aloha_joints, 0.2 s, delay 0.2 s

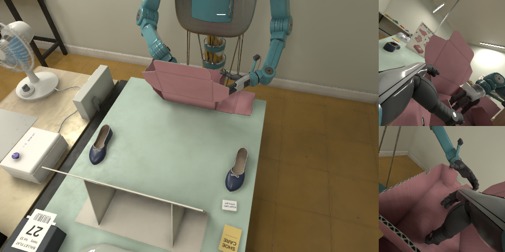R joints 32 15 -40 81 60 -73 -57, 428 -43 17, -1 2 -100, 3 100 2, 84, tips 15 -3 125, 21 96 126, 4 96 126. L joints 3 19 -11 81 120 -48 -26, 427 109 86, -2 -99 -10, -100 2 -9, 96, tips 21 14 120, 21 -113 118, 5 -118 117. Torso joints 369. Base. Camera 1296 244 850, -60 -19 -78, -28 96 -3
[0.044, 0.328, -0.195, 1.407, 2.091, -0.830, -0.452, 1.00, 0.021, 0.014, 0.120, 0.021, -0.113, 0.118, 0.005, -0.118, 0.117, 0.561, 0.259, -0.692, 1.415, 1.041, -1.267, -1.001, 0.87, 0.015, -0.003, 0.125, 0.021, 0.096, 0.126, 0.004, 0.096, 0.126, 0.369, 0.000, 0.000, 0.000]

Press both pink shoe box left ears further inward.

[0.053, 0.318, -0.186, 1.379, 2.098, -0.853, -0.488, 1.00, 0.016, 0.009, 0.122, 0.021, -0.108, 0.121, 0.004, -0.113, 0.119, 0.566, 0.252, -0.706, 1.390, 1.028, -1.275, -1.001, 0.88, 0.014, -0.003, 0.125, 0.021, 0.096, 0.126, 0.006, 0.096, 0.127, 0.369, 0.000, 0.000, 0.000]
